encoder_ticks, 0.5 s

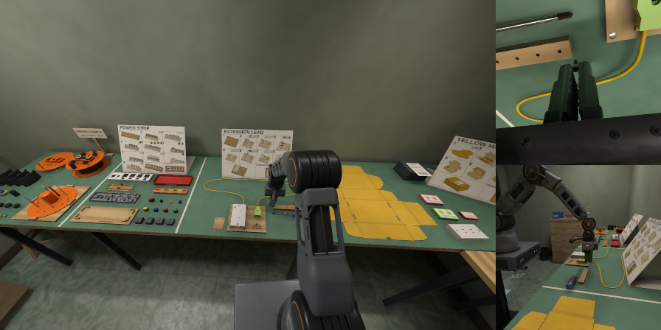R joints -1 40 99 0 41 7, 537 4 68, 0 0 -100, 11 99 0, 6. Torso joints 508. Base. Camera 24 162 745, 75 -4 -65, -6 -100 0
2042,2508,3172,2044,2514,2131,6,508,0,0,2048

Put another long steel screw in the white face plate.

1851,2564,3067,2051,2563,2317,0,508,0,0,2048
